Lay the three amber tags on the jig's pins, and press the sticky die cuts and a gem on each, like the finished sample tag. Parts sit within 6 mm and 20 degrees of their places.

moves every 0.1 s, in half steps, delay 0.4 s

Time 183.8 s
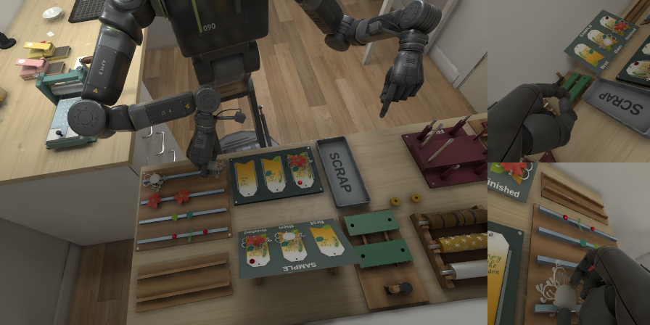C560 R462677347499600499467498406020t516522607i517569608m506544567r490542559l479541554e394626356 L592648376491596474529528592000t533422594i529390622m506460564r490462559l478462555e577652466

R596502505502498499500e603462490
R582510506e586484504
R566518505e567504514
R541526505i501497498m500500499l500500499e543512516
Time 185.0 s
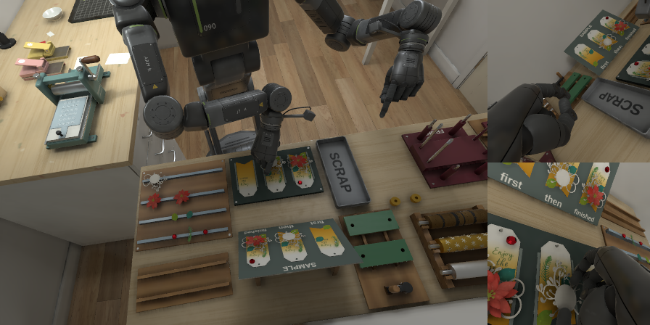C560 R507683350499600500468500405020t517522607i517569607m506544566r490542559l478541553e440624354 L591648376491596474529528592000t533422594i529390622m506460564r490462559l478462555e577652466

hold
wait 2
R498504501506500506500
R500512500511498512500
R500516500510498510500
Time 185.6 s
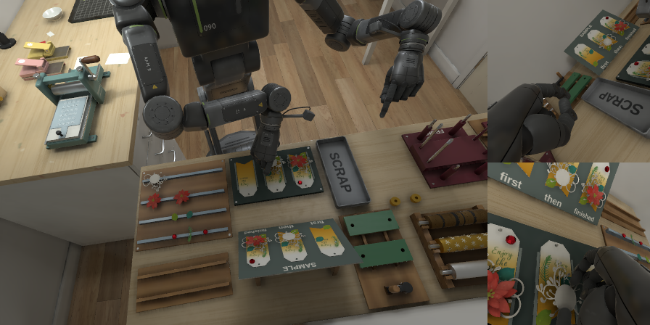C560 R507683350500600500468500405020t517522607i517569607m506544566r490542559l478541553e440624354 L592648376491596474529528592000t533422594i529390622m506460564r490462559l478462555e577652466

R497512499
R496508500
R497506499
R498504501
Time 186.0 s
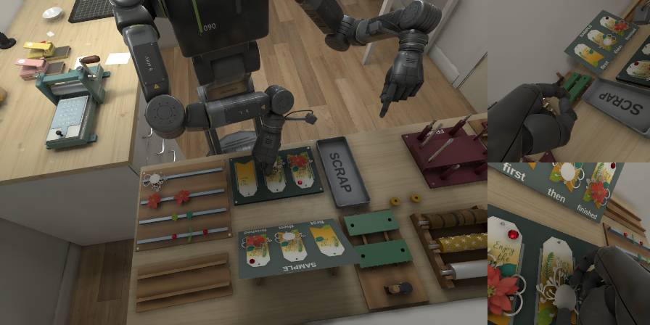C560 R507685350494600505469503405020t517522607i517569607m506544566r490542559l478541553e441624354 L592648376491596474529528592000t533422594i529390622m506460564r490462559l478462555e577652466

R498504501
R498504501
R498506501
hold
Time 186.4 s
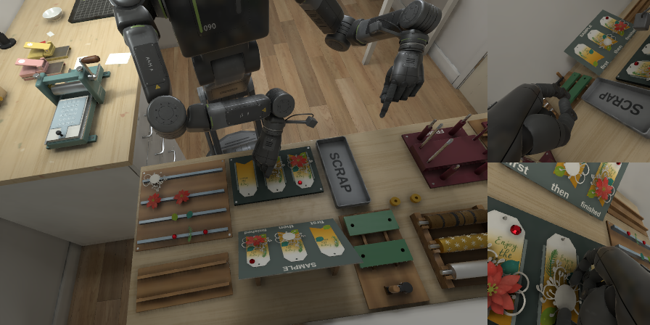C560 R506687350493600506469504405020t517522607i517569607m506544566r490542559l478541553e441625355 L592648376491596474529528592000t533422594i529390622m506460564r490462559l478462555e577652466

hold
R498502501
R498498501t500501500i500498501
R498496501i500499500
Rt500499500i500501500
Rt500498499i500502499
R497498499t500497500i500503500
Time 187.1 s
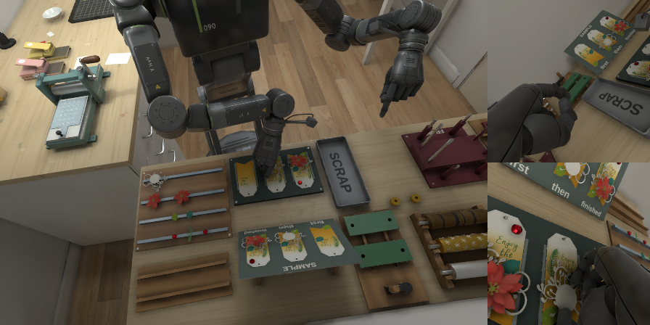C560 R506687351493600506469503405020t516522606i518569606m506544566r490542559l478541553e441626355 L592648377491596474529528592000t533422594i529390622m506460564r490462559l478462555e577652466

Rt499497500i500503500
Rt499495501i499506500m500500501r500500501l500500501
Rt499494501i499505501m500499504r500500503l501498503
Rt500496501i499504501m500500506r500500504
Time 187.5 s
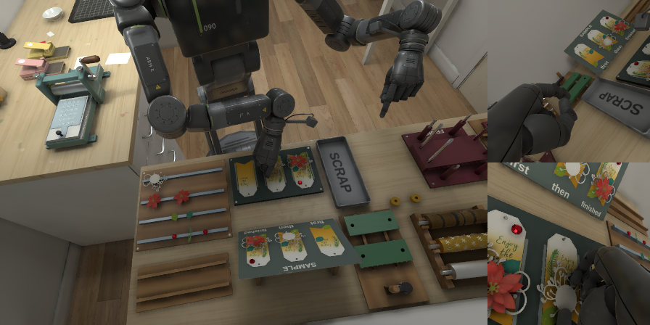C560 R506687351493600506469503405021t516521606i517570606m506544566r490542559l478541553e441625355 L592648376491596474529528592000t533422594i529390622m506460564r490462559l478462555e577652466

Rt500499500m500500506l500500502
Rr500500502l500500502
Rm500500502r500500502
Rt500501500r500500502l500500502
